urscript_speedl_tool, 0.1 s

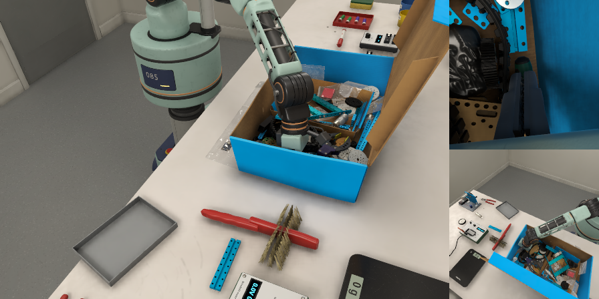R 141 743 725, 5 95 -31, -39 -27 -88, 2. Camera 760, -4 66 75, 100 6 0

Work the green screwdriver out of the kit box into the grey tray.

speedl(in_tool([0.000, 0.000, 0.000, 0.00, 0.00, 0.00]), a=5)
rq_move(183)
